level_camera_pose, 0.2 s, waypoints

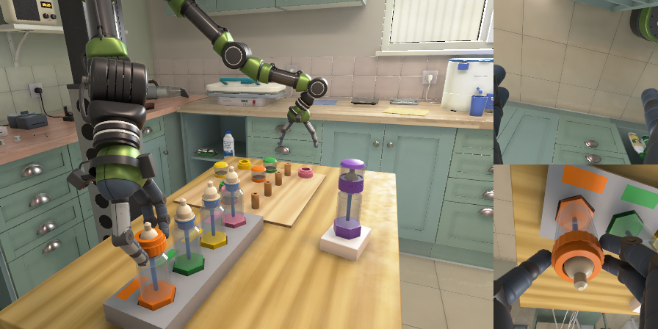R -152 266 419, 19 98 1, 8 -2 100, 45, tips 0 -31 145, 12 31 147, -12 31 147. L 202 366 1299, 0 100 0, -96 0 26, 126, tips 0 75 145, 12 -74 147, -12 -74 147. Base. Camera 1262, -1 33 94, 100 2 0
R462567355519598501508498600045t500500500i500500500m500500500 L551592575500600500404500526126t500500500i500500500m500500500 B500500500

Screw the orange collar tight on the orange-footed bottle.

R462567355519598499518498598037t500504500i500495500m500495500
